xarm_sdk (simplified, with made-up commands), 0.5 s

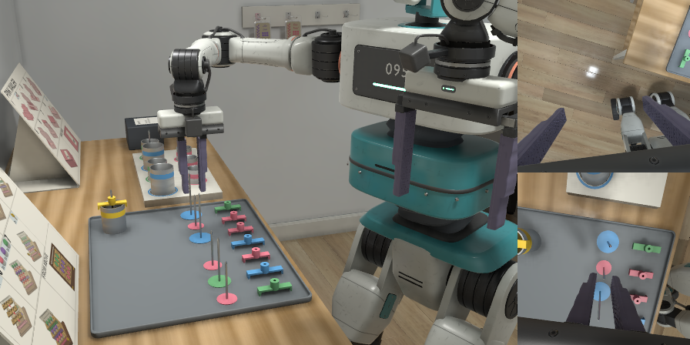R 362 -343 901, 0 0 -100, -91 41 0, 24. L 362 247 1056, 0 0 -100, 0 -100 0, 128. Base. Camera 991 606 1351, -61 -71 -35, -76 65 -1
right.set_servo_cartesian([361.9, -343.2, 900.8, 179.9, -0.1, -114.4])
right.set_gripper_position(162)
left.set_servo_cartesian([362.3, 246.9, 1056.3, 180.0, 0.0, 0.0])
left.set_gripper_position(850)
base.move(0.0, 0.0, 0.0)

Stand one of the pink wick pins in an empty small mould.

right.set_servo_cartesian([361.8, -343.2, 870.5, 180.1, 0.0, -114.3])
left.set_servo_cartesian([362.2, 246.8, 1056.3, 180.0, 0.0, 0.0])
base.move(-0.1, 0.0, 0.0)
